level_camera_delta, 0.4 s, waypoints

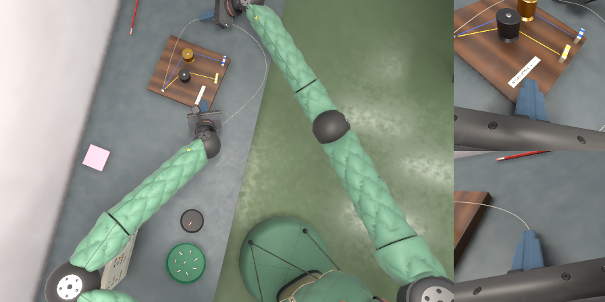R -94 1082 588, -82 58 1, 1 0 100, 0. L -89 1062 259, -10 62 78, 99 0 13, 0. Camera 1097, -1 100 8, 100 1 0

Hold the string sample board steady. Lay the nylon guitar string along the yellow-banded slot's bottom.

R500485500499500501501 L500504500499500500500
